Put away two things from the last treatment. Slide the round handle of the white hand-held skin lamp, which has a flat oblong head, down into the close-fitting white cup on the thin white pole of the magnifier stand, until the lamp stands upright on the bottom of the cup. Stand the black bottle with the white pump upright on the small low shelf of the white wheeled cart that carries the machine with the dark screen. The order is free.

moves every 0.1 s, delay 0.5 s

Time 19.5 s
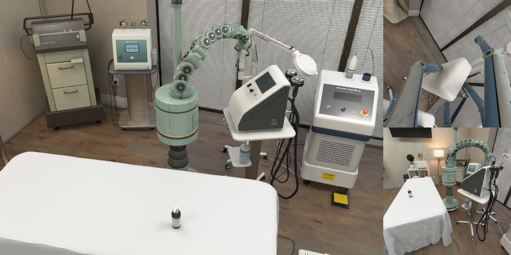C534 R604783931513572568598500481064t500467695i607465687m524533698r476533697l382462680e553712847

Rt500495499
Rm499499498r501498498l506502501
Rt500502499m499498498l506502500
Rt500503499l506502500
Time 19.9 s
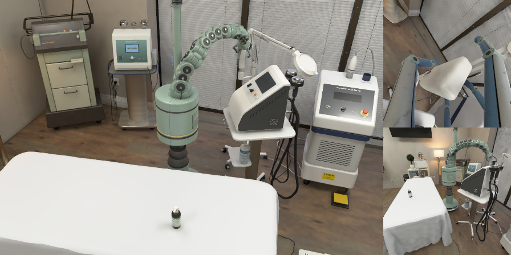C534 R604783931513572568598500481094t500451693i607465687m532544696r468544695l405469691e553712847

R500499499t500503499l506502500
R499493495l506502500
R498485489l506502500
R496475482l506502499
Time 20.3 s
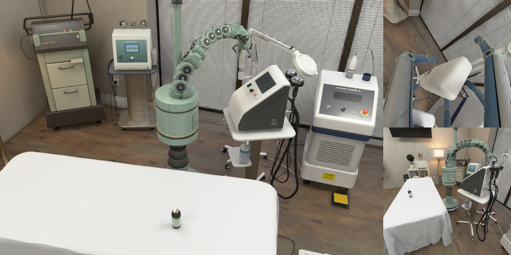C534 R604783931513572568598500481100t500444692i607465687m533546692r467545692l415472694e553712847

R494469474499499500500t500499500l506502499
R493473464497496500500l506502499
R495481456495493499500l507502499
R494493449493489500500t500499501l507502499
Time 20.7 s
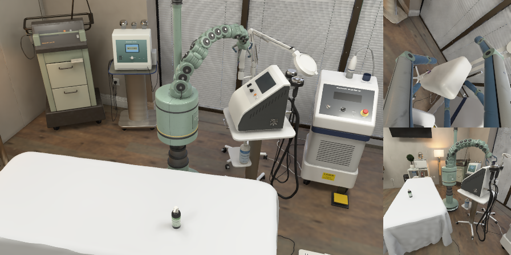C534 R604782930513572568598500481096t500448690i607465687m533545691r468545692l422475694e552711847

R494499446492488500500l506502499
R492503445492487500500
R490506446493486500500t500499500
R490509446493487501500
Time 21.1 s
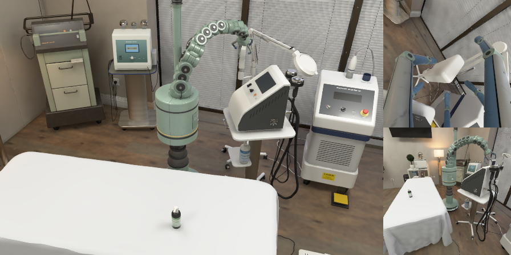C534 R602769917513572568599498484097t500447690i607465687m533545691r468545692l431478693e547700839

R489511445493487502500t500499500
R488513446494487502500t500499500
R486514446494487502500
R486514447494488501500
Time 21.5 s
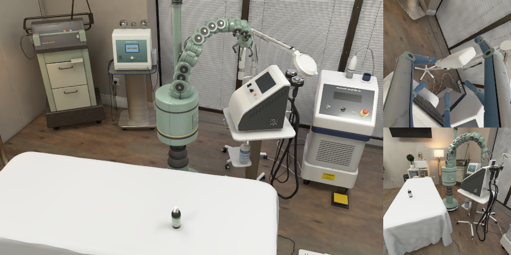C534 R598769894503578562600495501098t500446691i607465687m533545691r468545692l438480691e548695828

R485514448495488502500
R485515448495487502500
R485516448495487502500
R483517449495488502500e507507485
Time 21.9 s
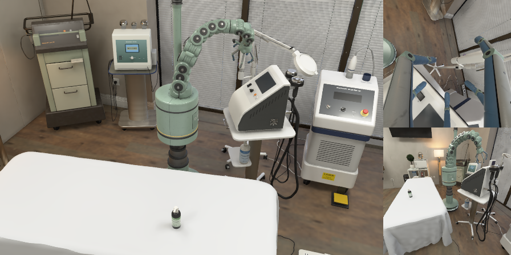C534 R594773873494582556598496517098t500445691i607465687m533545691r468545692l438480691e550693820

R483517449495489503500e506508486
R483517449495488503500
R482517449495488503500
R481517449495488503500
